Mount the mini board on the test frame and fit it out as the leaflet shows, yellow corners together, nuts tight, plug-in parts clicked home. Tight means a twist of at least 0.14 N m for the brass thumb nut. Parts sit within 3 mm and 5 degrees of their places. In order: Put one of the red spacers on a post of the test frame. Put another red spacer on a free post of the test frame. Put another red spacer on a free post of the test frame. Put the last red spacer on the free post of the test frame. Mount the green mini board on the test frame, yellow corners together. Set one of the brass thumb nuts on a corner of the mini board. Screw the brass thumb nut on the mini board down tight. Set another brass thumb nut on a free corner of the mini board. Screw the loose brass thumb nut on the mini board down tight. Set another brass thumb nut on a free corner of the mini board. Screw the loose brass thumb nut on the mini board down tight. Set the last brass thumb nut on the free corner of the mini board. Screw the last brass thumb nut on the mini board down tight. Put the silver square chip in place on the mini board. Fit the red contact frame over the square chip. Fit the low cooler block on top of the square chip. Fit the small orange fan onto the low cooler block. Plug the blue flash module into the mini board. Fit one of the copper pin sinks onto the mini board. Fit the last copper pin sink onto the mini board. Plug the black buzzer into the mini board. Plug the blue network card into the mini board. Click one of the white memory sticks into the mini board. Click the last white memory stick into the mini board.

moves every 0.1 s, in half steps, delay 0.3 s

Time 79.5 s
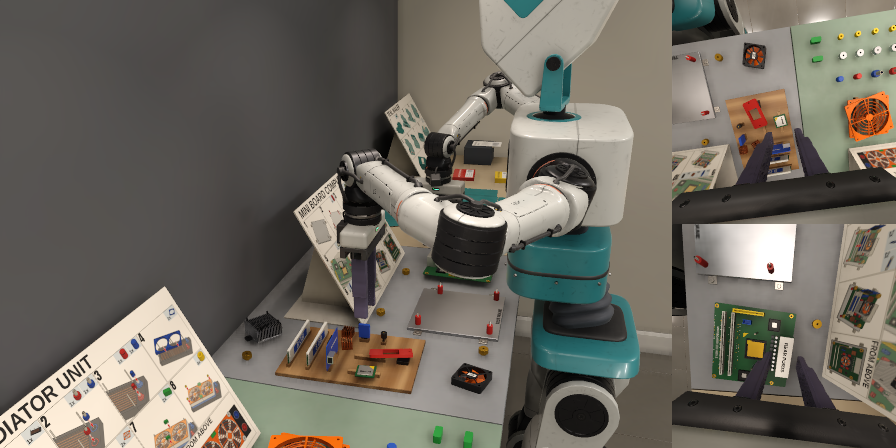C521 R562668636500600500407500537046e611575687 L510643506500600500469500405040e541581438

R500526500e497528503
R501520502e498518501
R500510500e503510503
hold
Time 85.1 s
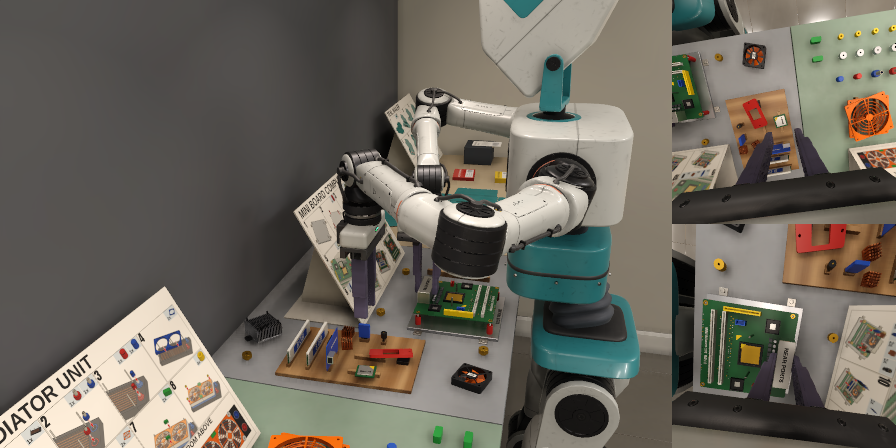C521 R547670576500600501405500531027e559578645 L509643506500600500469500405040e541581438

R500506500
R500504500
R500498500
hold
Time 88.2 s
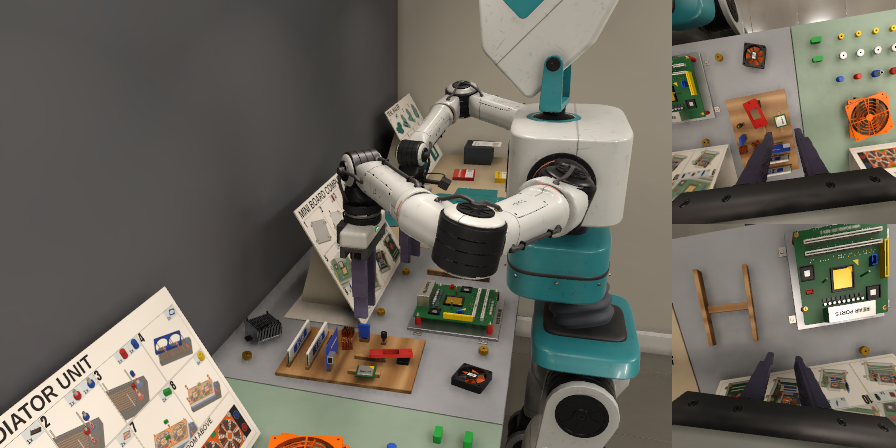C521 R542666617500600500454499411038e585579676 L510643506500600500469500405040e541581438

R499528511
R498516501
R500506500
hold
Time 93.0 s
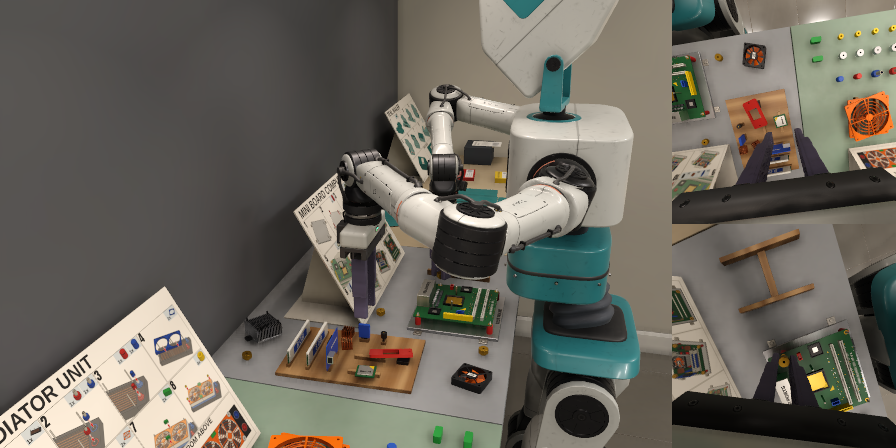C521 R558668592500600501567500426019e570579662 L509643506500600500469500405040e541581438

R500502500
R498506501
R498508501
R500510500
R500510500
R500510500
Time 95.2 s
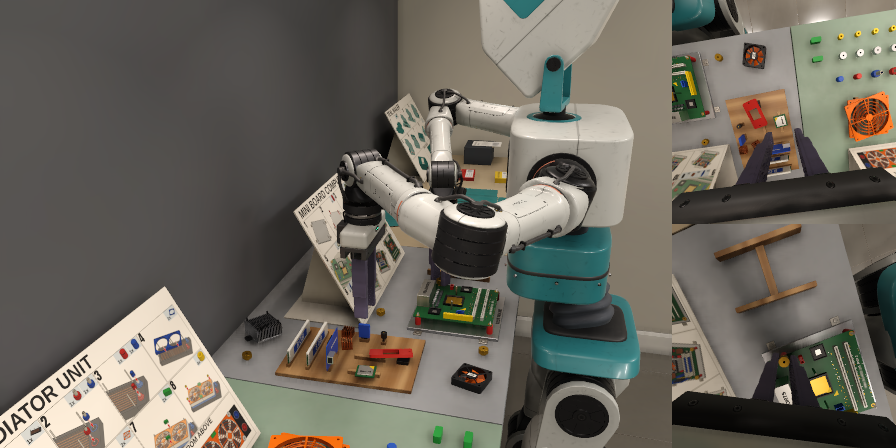C521 R558673593501600501567500425029e570581662 L509643506500600500469500405040e541581438

R501494502500500503487
hold
R497498503
hold
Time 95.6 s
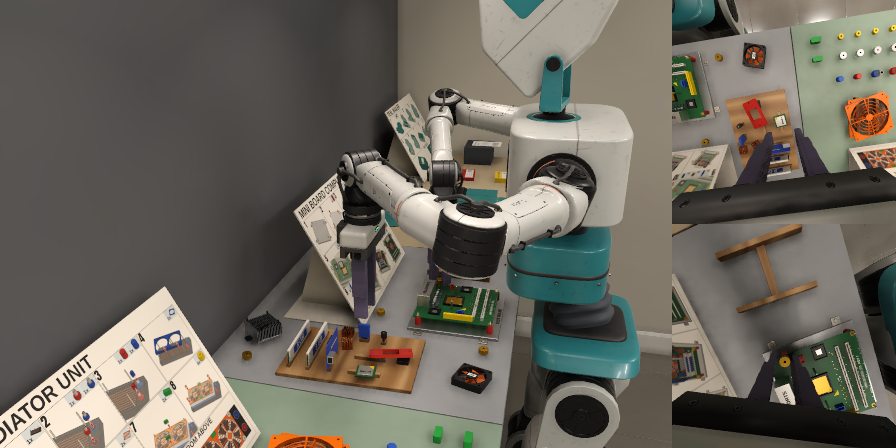C521 R558672592500600500567500426019e570581663 L509643506500600500469500405040e541581438

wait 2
R497498503500550500500
R498498501500598500500
R498500501500614500500
R498500501500614500500e501508502
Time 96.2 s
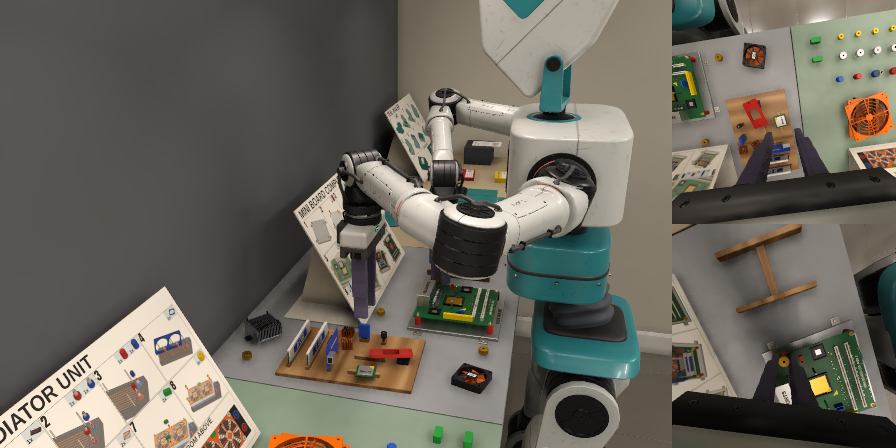C521 R558672593500600500555500416019e570581663 L509643506500600500469500405040e541581438

R498500501500614500500
R498500501501614502500
R498500501500614503500
R498500501498614501500e504506505
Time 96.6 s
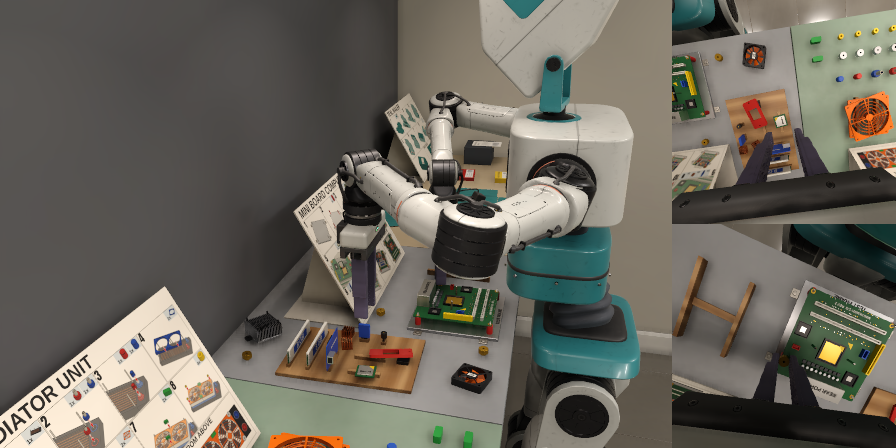C521 R558672593500600500471500404019e571584664 L510643506500600500469500405040e541581438

R498500501499616498500
R498500501500616500500
R498500501501614502500
R498500501500614500500e501506502
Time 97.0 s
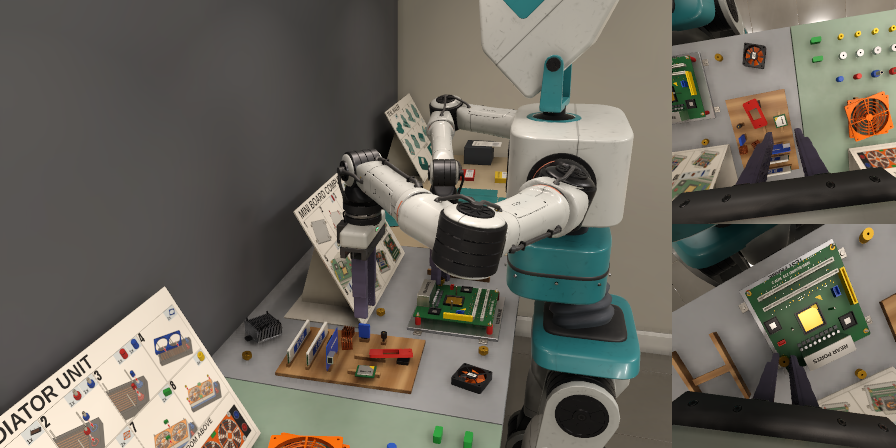C521 R558672593500600500408500461019e571586665 L510643506500600500469500405040e541581438

R498500501498614501500
R498500501498614501500
R498500501500614500500
R498500501500616500500
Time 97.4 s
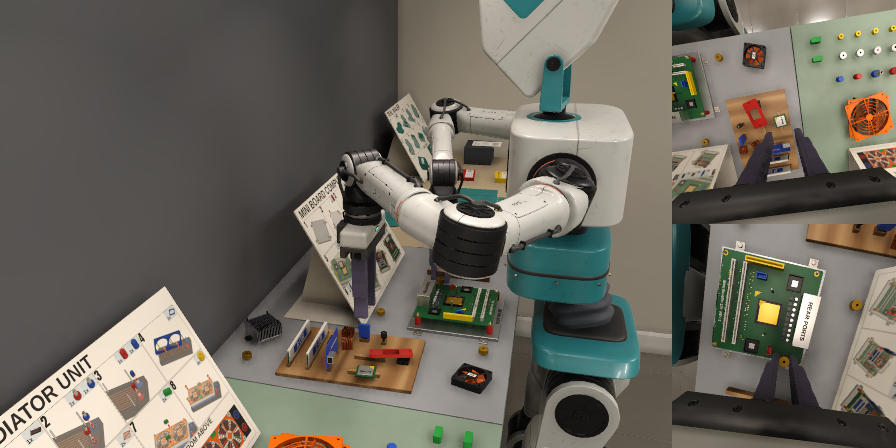C521 R558672593500600500411500545019e572588665 L509643506500600500469500405040e541581438

R497500503500616500500e500508497
R497500503500614500500
R497500503501614502500
R497500503501614502500
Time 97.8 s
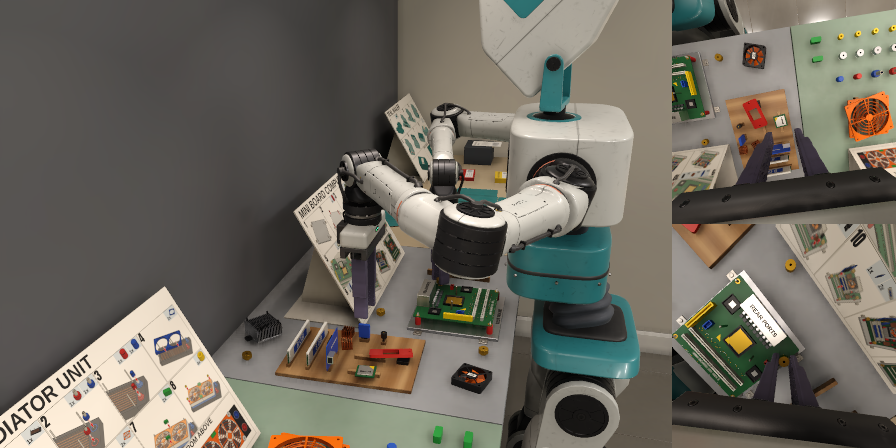C521 R558672593500600499478501598019e572591666 L510643506500600500469500405040e541581438

R497500503500614500500
R497500503500616500500e502512499
R497500503500616500500
R497500503500606500510
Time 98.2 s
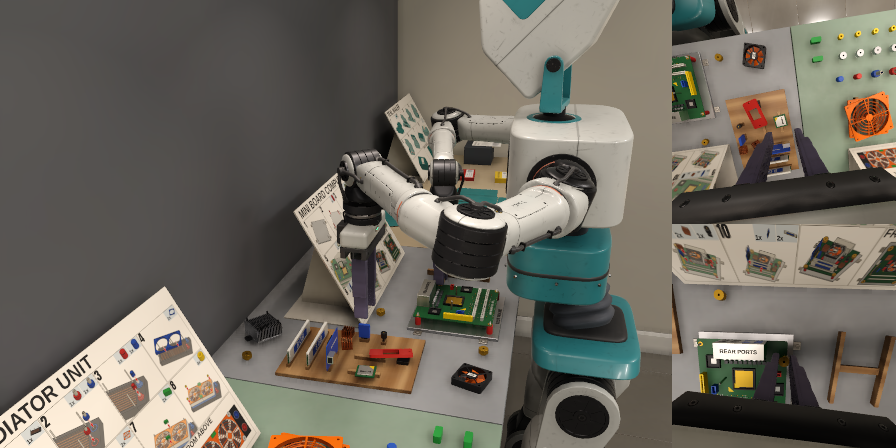C521 R558672593500600499561501580019e573595666 L510643506500600500469500405040e541582438

R497502503501568502508
R497502503503528500500
hold
R500500500
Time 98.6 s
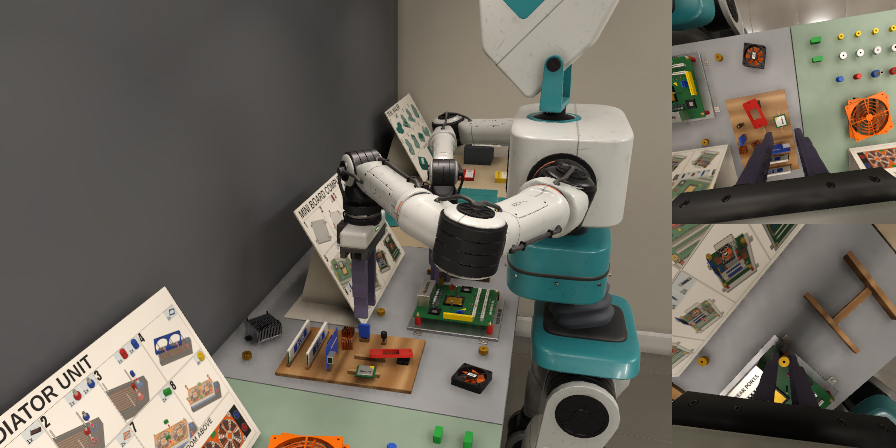C521 R558672593499600499598501519019e573598666 L510643506500600500469500405040e541581438

hold
hold
hold
hold
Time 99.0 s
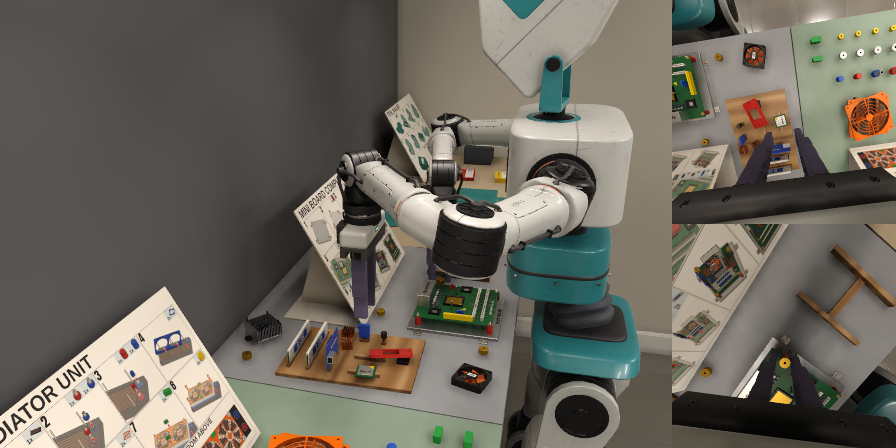C521 R558672593500600500599500516027e573598666 L509643506500600500469500405040e541581438

R500500500500450500500e498486501
R500500500500402500500
R500500500500388500500
R500500500500386500500
R502500499500384500500e497482500
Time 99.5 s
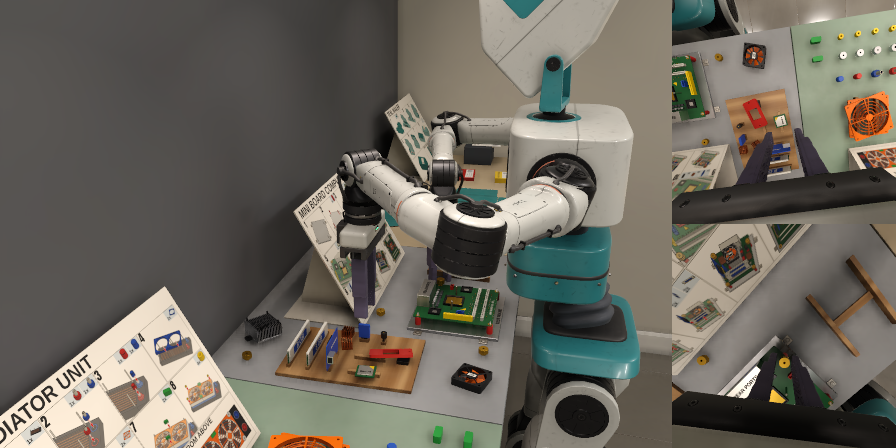C521 R557672593499600500581500559027e573596666 L509643506500600500469500405040e541581438

R502500499500386500500
R500498500500386500500
R500500500500384500500
R500500500500386500500e496480495
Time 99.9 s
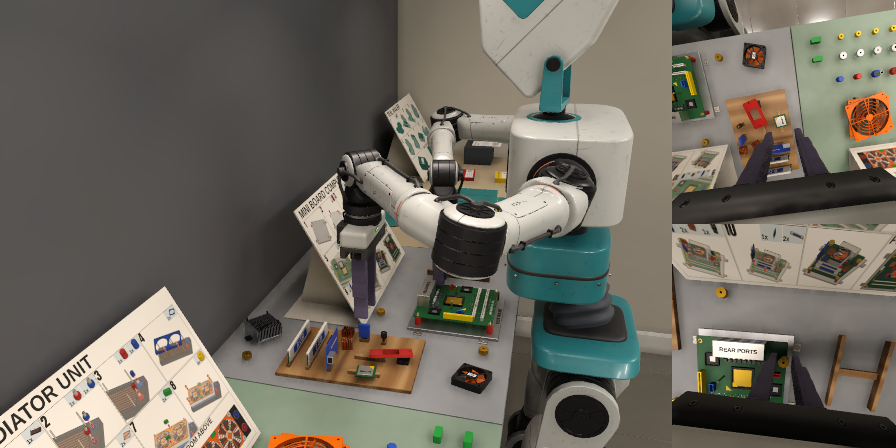C521 R558672593499600500517500599027e572593666 L510643506500600500469500405040e541582438

R500500500500386500500
R500500500500384500500
R500500500500386500500
R500500500501386502500
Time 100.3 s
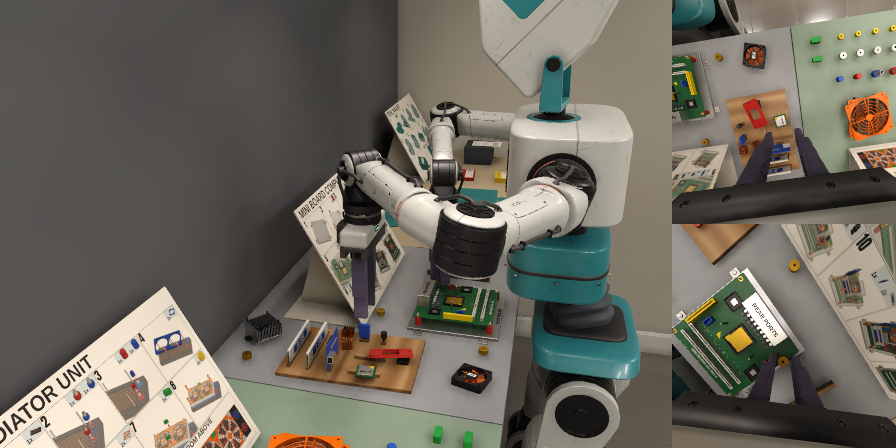C521 R558672593500600500435500576027e572589665 L509643506500600500469500405040e541581438

R500500500501386502500
R500500500502386499500e497482500
R500500500502384499500
R498500501500384500500
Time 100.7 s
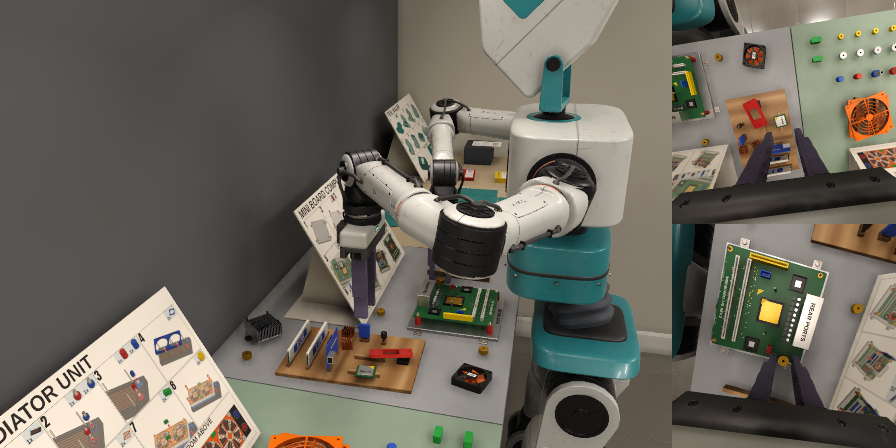C521 R558672593499600500400499499027e571588665 L509643506500600500469500405040e541581438

R500500500500386500500
R500500500500386500500
R500500500500386500500e498482494
R500500500501386502500
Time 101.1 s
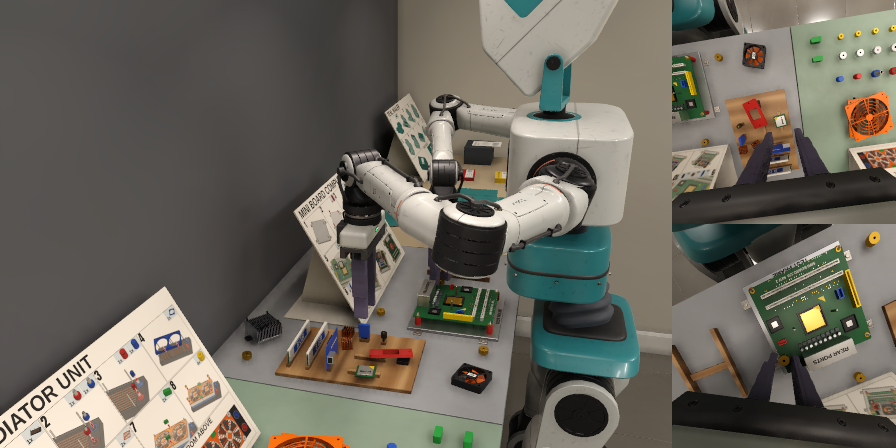C521 R558672593499600500437499422027e571585664 L509643506500600500469500405040e541581438

R500498500503384500500
R500500500502384499500
R500500500500386500500
R500500500500386500500
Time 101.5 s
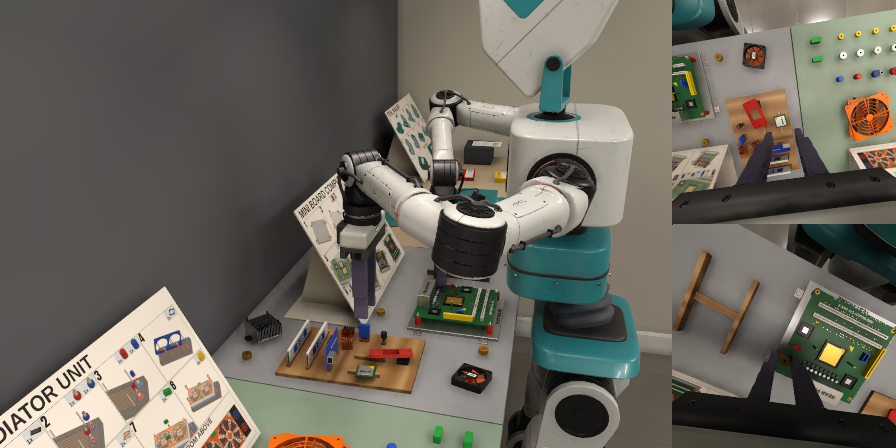C521 R558672593499600500520500402027e570582663 L510643506500600500469500405040e541581438

R500500500501394502487
R500500500500432500500e499490496
R500500500500472500500
hold
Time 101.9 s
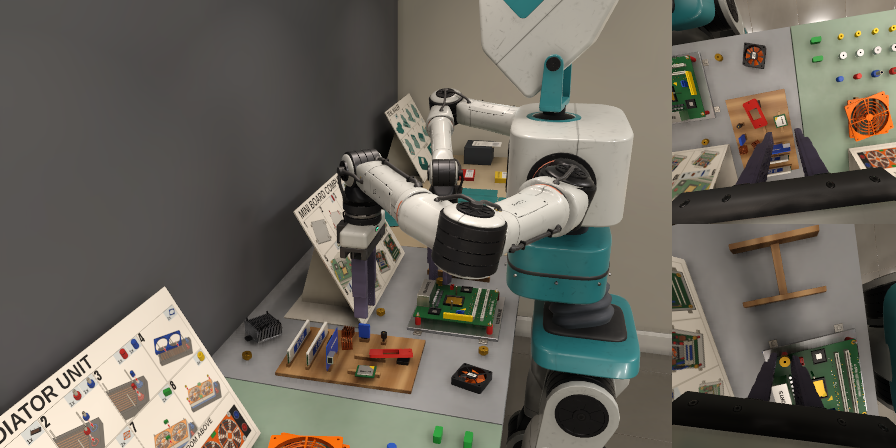C521 R558672593499600500587501450027e570581663 L509643506500600500469500405040e541581438

hold
hold
hold
hold
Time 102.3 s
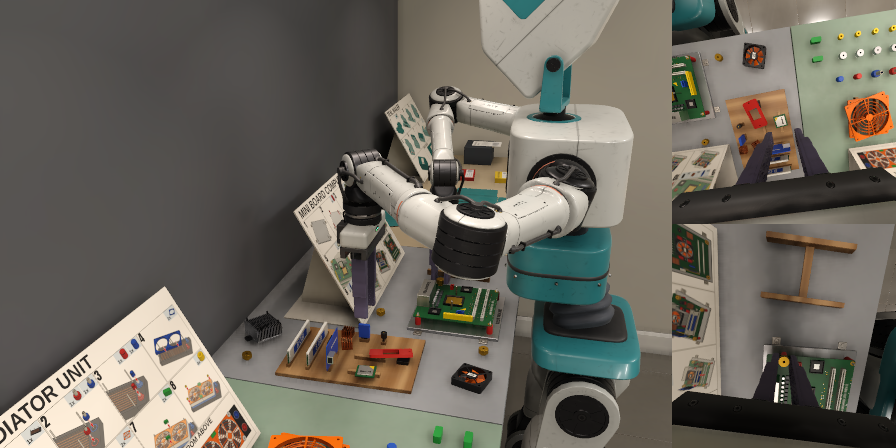C521 R558672593500600500592500462019e570580663 L510643506500600500469500405040e541582438

R497500503500550500500
R497500503500598500500
R497500503500614500500
R497500503500616500500e500504500
R497500503500618500500
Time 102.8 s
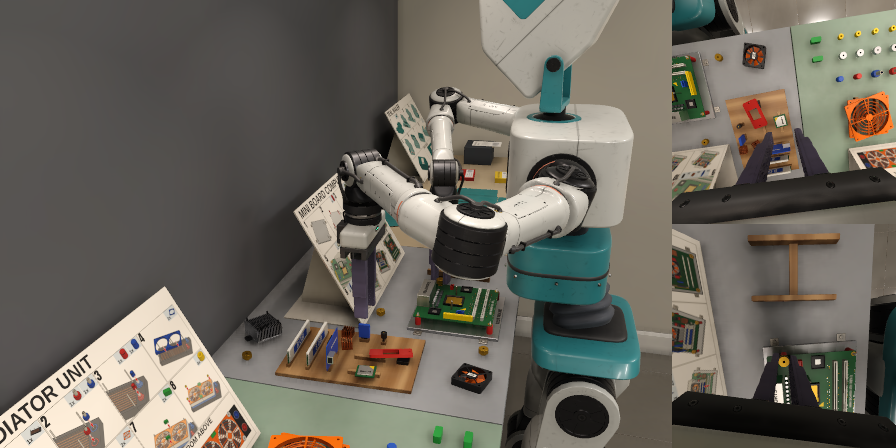C521 R558672593500600500573500432019e570581663 L510643506500600500469500405040e541582438

R497500503500618500500
R497500503500618500500
R497500503500616500500
R497500503500616500500e503510503
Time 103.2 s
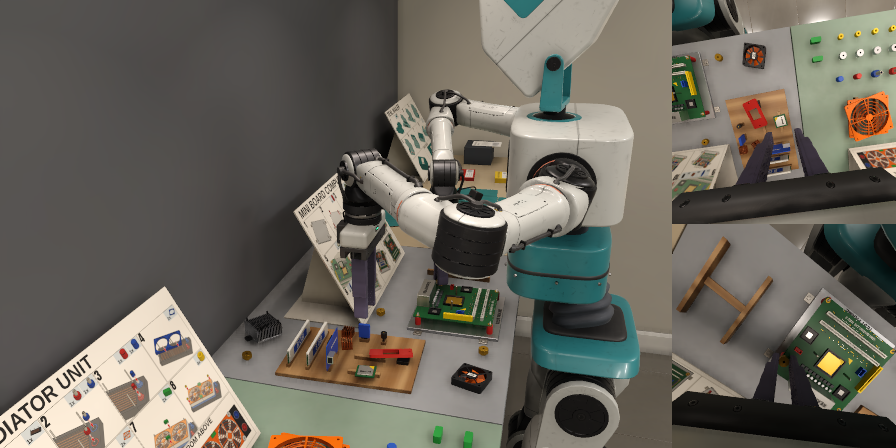C521 R558672592500600500494500400019e570583664 L510643506500600500469500405040e541581438

R497500503501618502500
R497500503501618502500
R497500503500618500500e503508503
R497500503500618500500
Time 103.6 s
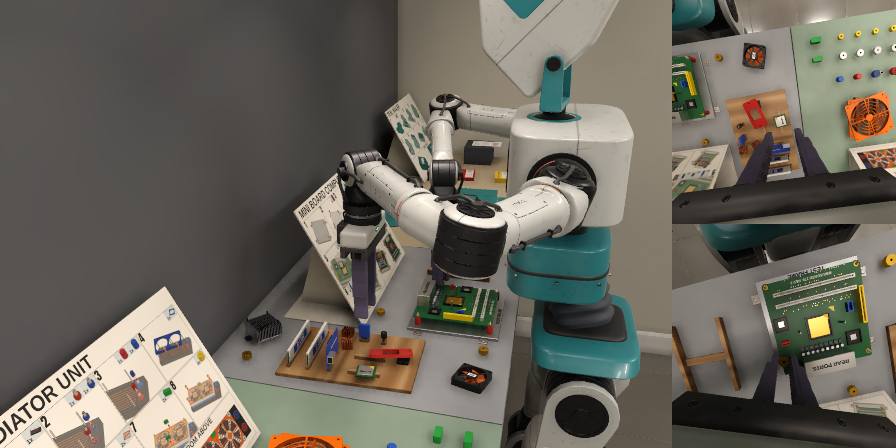C521 R558672592500600500420500441019e571585664 L510643506500600500469500405040e541581438

R498500504501616502500
R498500504501616502500
R498500504500618500500
R498500504500618500500e504508505
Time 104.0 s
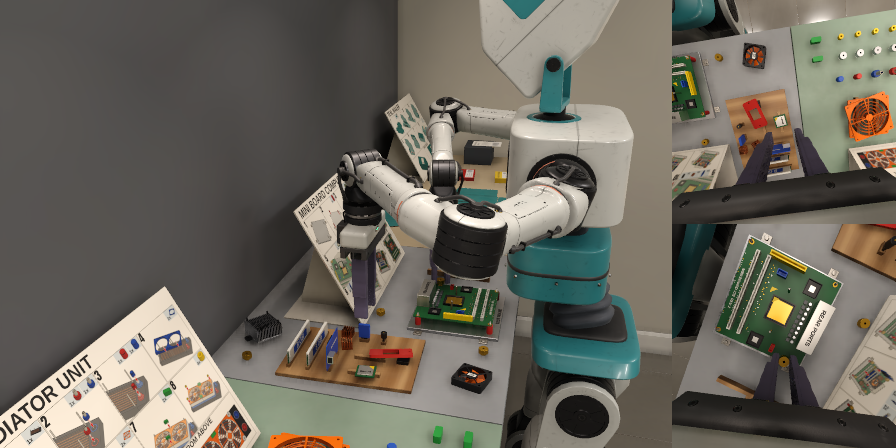C521 R558672592500600500406500534019e571588665 L509643506500600500469500405040e541582438

R498500504500616500500
R498498504500616500500
R498498504500618500500
R498498504500618500500e502508499
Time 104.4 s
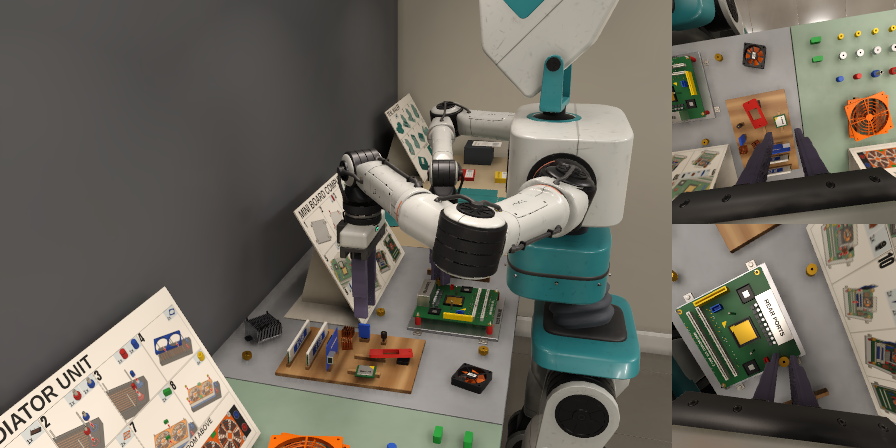C521 R558672592500600499456500590019e572591665 L509643506500600500469500405040e541581438

R498498504501618502500
R497498503501616502500
R497498503500616500500
R497498503500618500500
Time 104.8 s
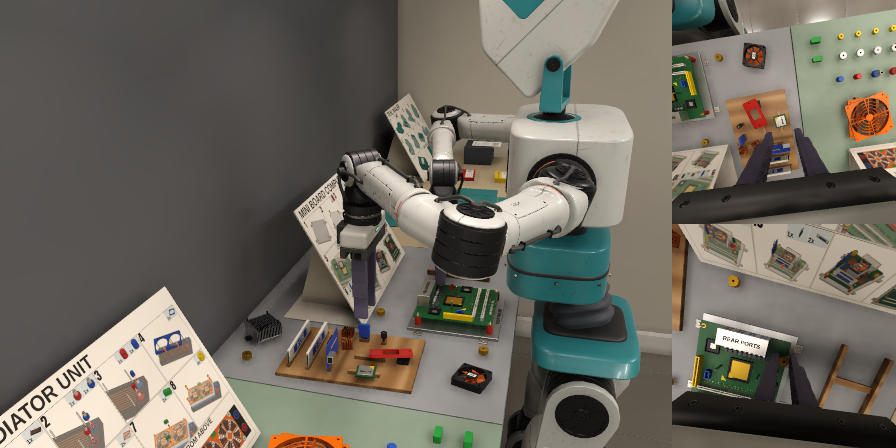C521 R558672593499600499542501591019e573594666 L510643506500600500469500405040e541582438

R497498503500610500510e503512500
R497498503500570500508
R497498503500530500500
hold
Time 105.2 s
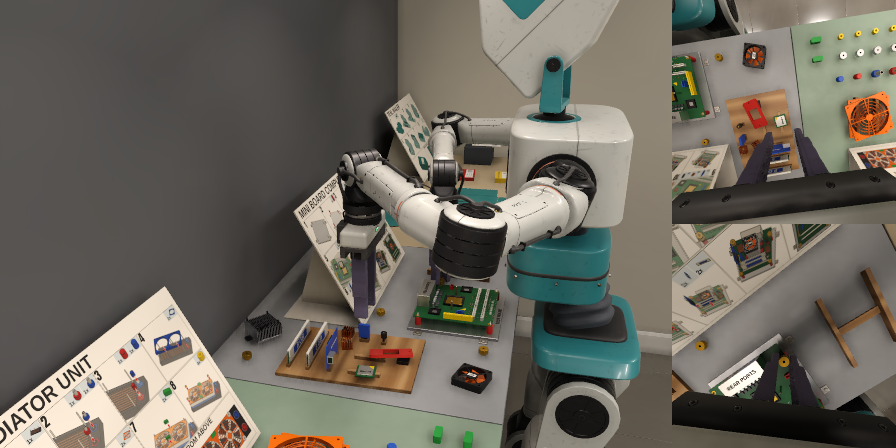C521 R558672593500600499596501528019e573597666 L509643506500600500469500405040e541581438

hold
hold
hold
hold
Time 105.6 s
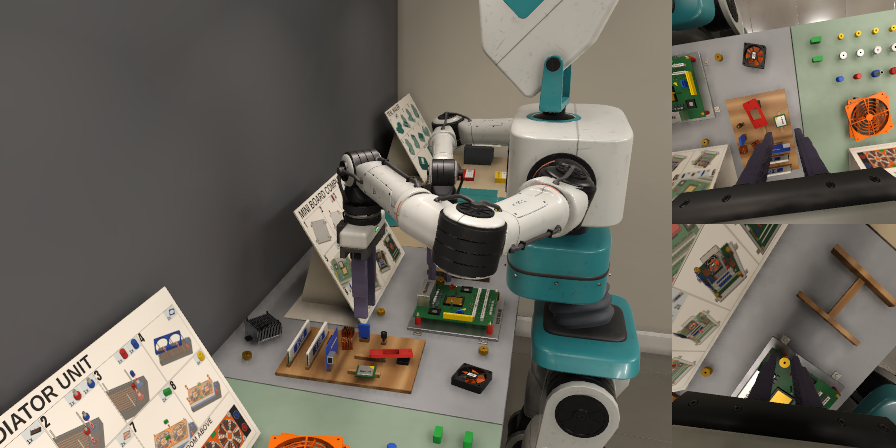C521 R557672593499600500599501516027e574598666 L509643506500600500469500405040e541581438

R502500499500452500500
R502500499501402502500e495482497
R500500500501386502500
R498500501502386499500
R500500500502386499500
R500500500500386500500e498482501
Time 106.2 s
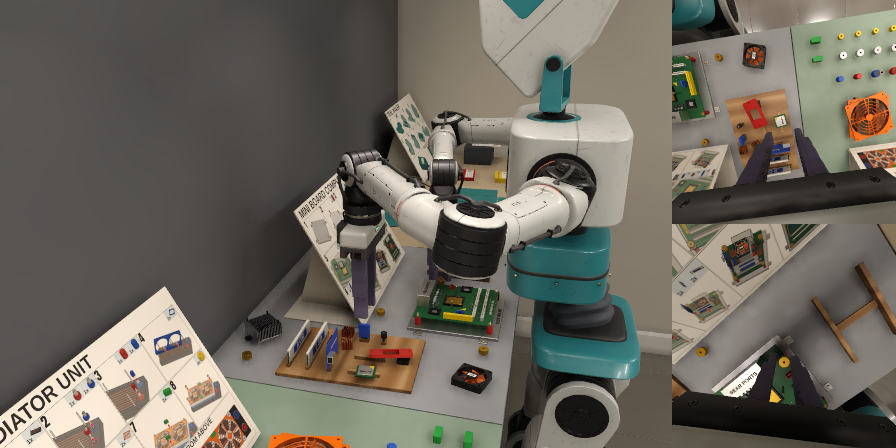C521 R558672593499600500581501559027e573595666 L509643506500600500469500405040e541581438

R500500500500386500500
R500500500500384500500
R500500500500384500500
R500500500500386500500e499484498
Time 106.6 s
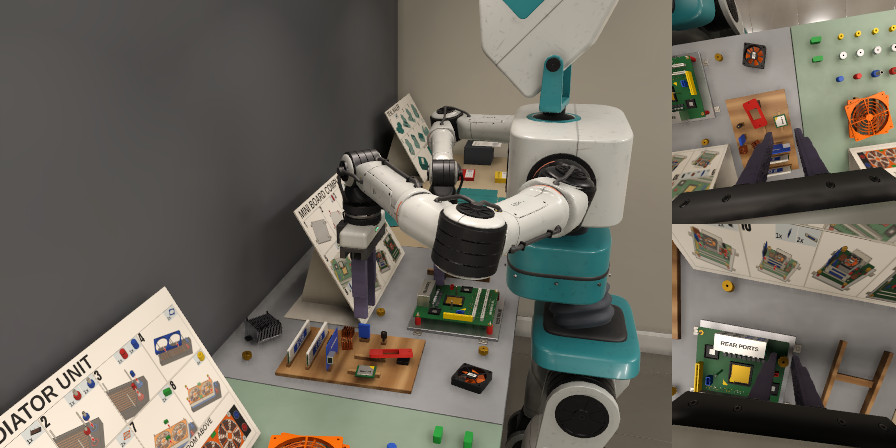C521 R558672593500600500496500600027e572592666 L509643506500600500469500405040e541581438

R500500500500386500500
R500500500500386500500
R500500500500386500500
R500500500500386500500e499486498
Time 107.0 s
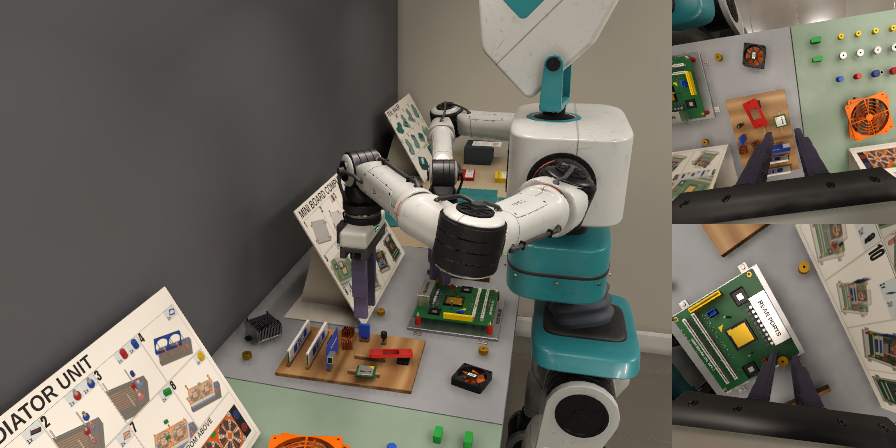C521 R558672593500600500427500569027e572589665 L509643506500600500469500405040e541581438

R500500500500384500500
R500498500501384502500
R500498500501386502500e497484497
R500500500502386499500
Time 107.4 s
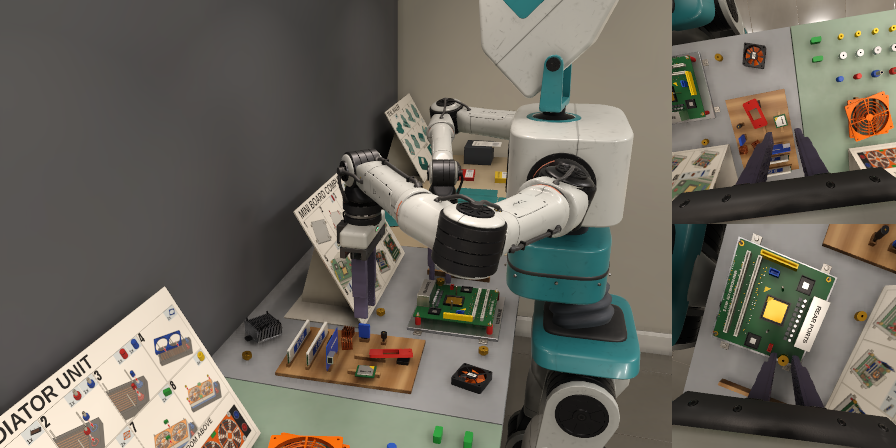C521 R558672593500600500401500488027e571587665 L510643506500600500469500405040e541582438

R500502500502386499500
R500502500500386500500
R500500500500386500500e498484494
R500498500500386500500
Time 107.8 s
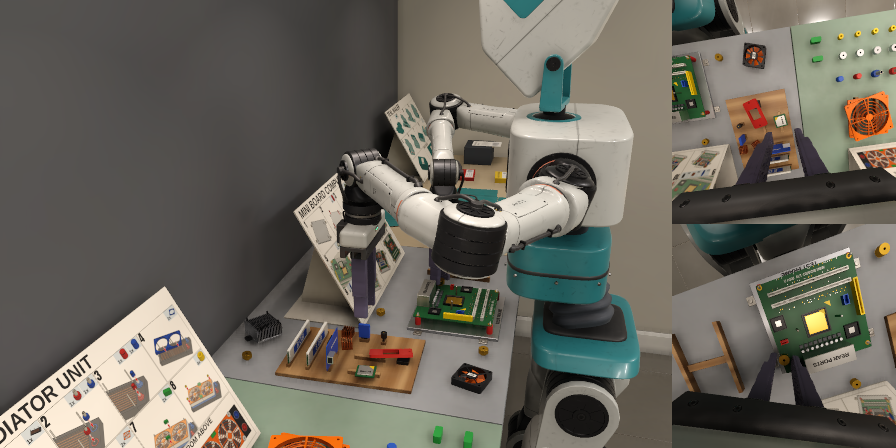C521 R558672593500600500446500416027e571584664 L509643506500600500469500405040e541581438

R500498500501384502500
R500500500501384502500
R500500500502386499500
R500500500502394499487
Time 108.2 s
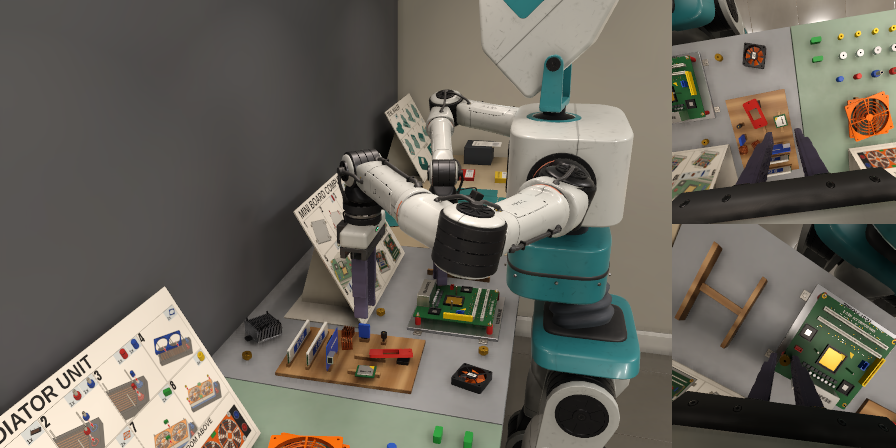C521 R558672593499600500529500404027e571581664 L509643506500600500469500405040e541581438

R500500500500432500500
R500500500500474500500
R500500500500494500500
Re500492500
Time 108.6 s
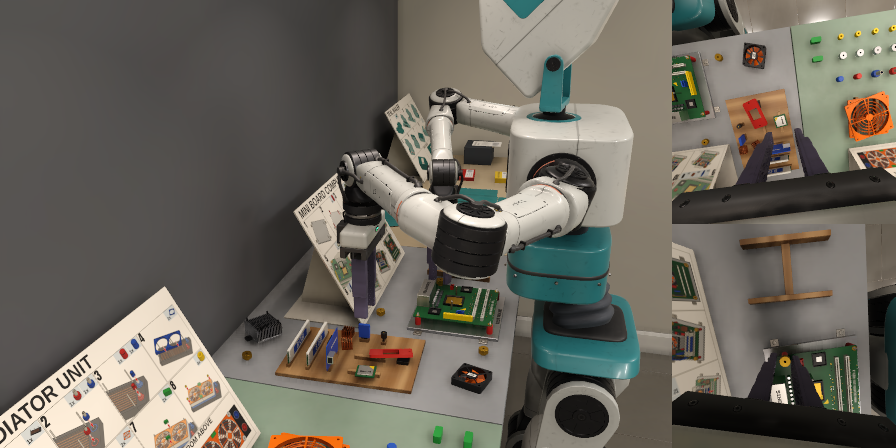C521 R558672593500600500589500455027e570581663 L509643506500600500469500405040e541581438

hold
hold
R497500503
hold
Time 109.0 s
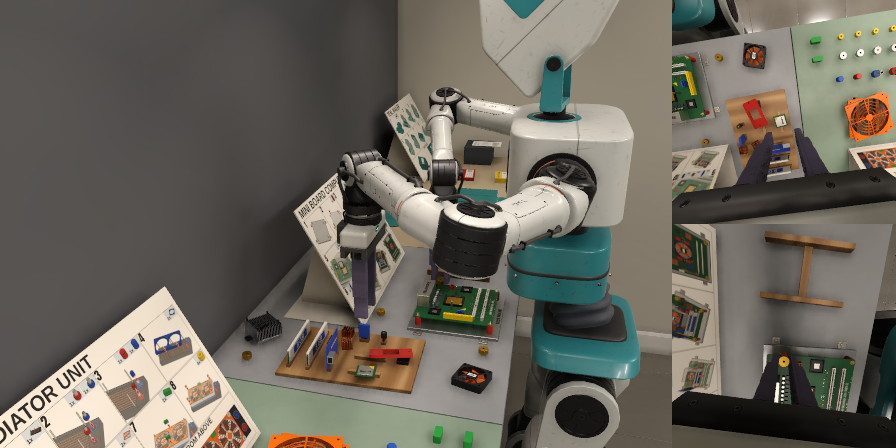C521 R558672593500600500592500461018e570580663 L510643506500600500469500405040e541581438

hold
R497500503501550502500
R497500503501598502500
R497500503500614500500
R497500503500616500500e501508502
R497500503500618500500
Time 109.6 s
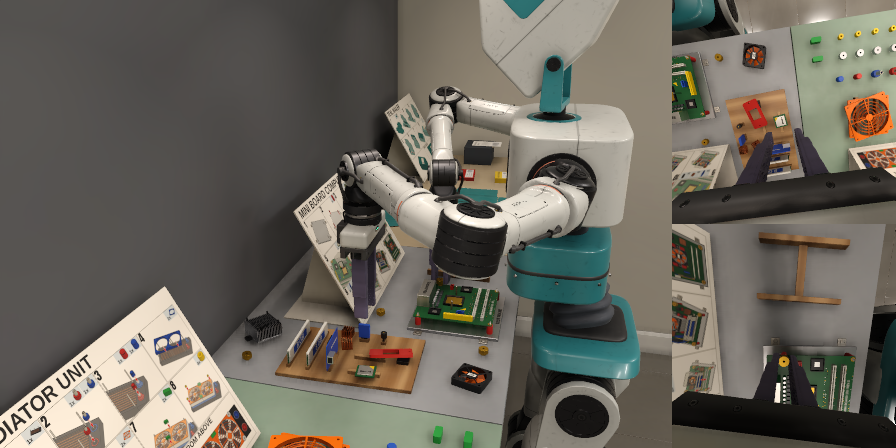C521 R558672593500600500579500439018e570581663 L510643506500600500469500405040e541581438

R497500503500618500500
R497500503501618502500
R497500503501616502500e501506504
R497500503500616500500
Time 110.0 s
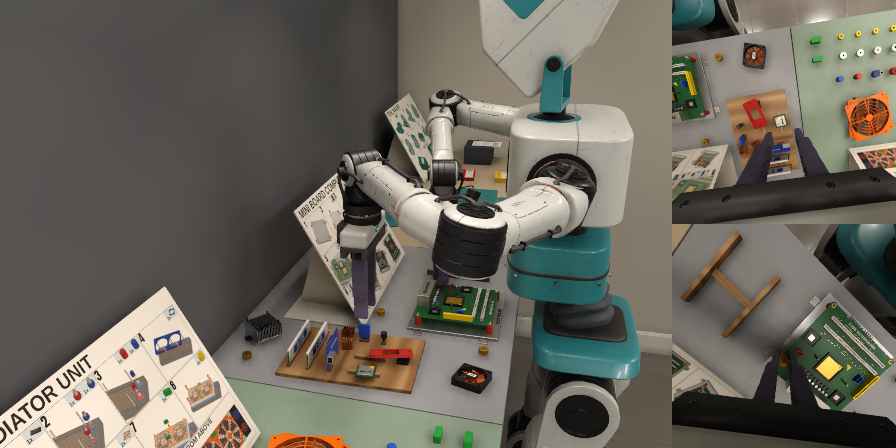C521 R558672592500600500504500400018e571583664 L510643506500600500469500405040e541581438

R497500503500618500500
R497500503500618500500e503508503
R497500503501618502500
R497500503501618502500
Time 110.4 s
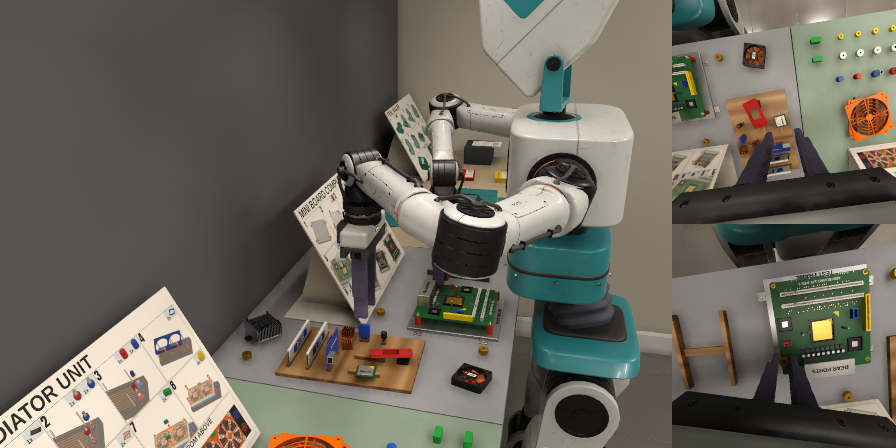C521 R558672592500600500426500433018e571586664 L509643506500600500469500405040e541581438

R497500503500616500500
R497500503498616501500e505508506
R497500503501616502500
R497500503501616502500
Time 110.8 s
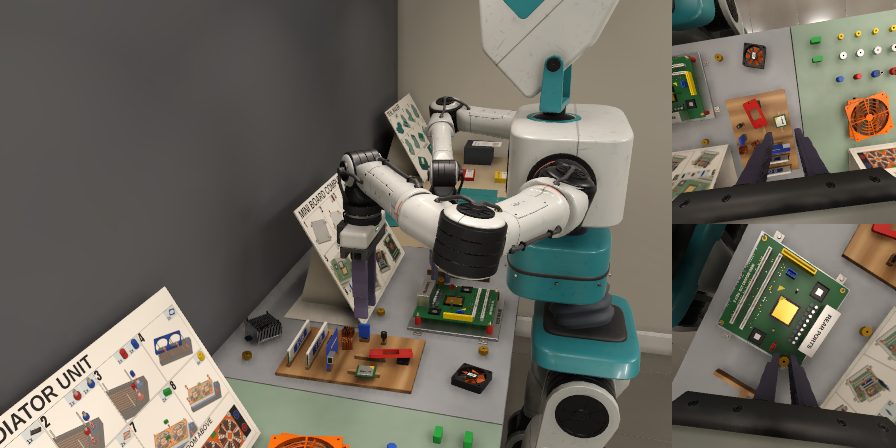C521 R558672592500600500401500514018e571588665 L510643506500600500469500405040e541581438

R497500503500616500500
R497500503500616500500
R497500503501618502500e502508506
R497500503501618502500
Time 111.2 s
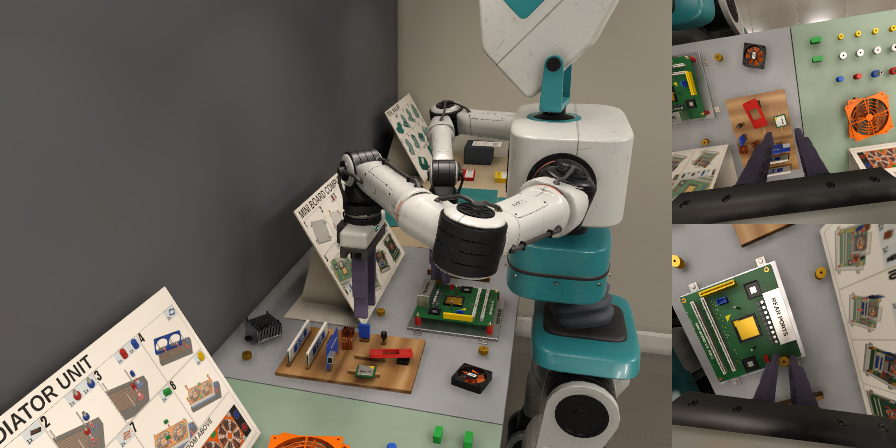C521 R558672592500600500447500585018e572591665 L509643506500600500469500405040e541581438

R497500503500616500500
R497500503500616500500
R497500503501616502500e501508502
R497500503501616502500
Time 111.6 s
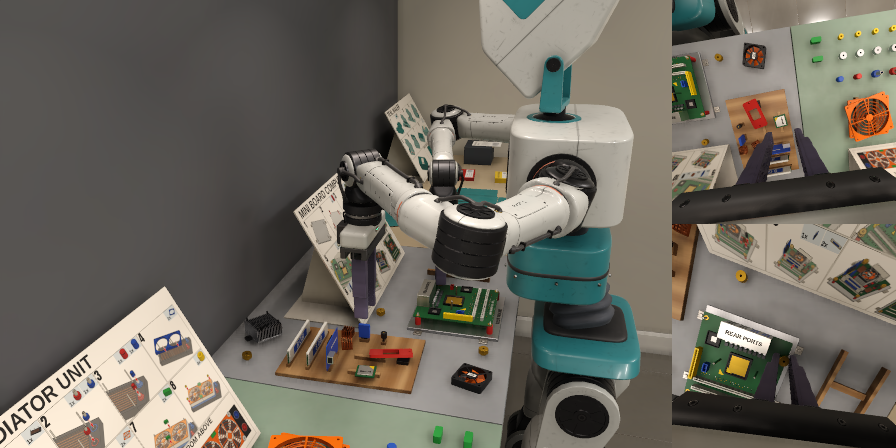C521 R558672593500600500532500595018e573594666 L510643506500600500469500405040e541582438

R497500503500608500510
R497500503500570500509
R497500503501528502500
R497500503501508502500
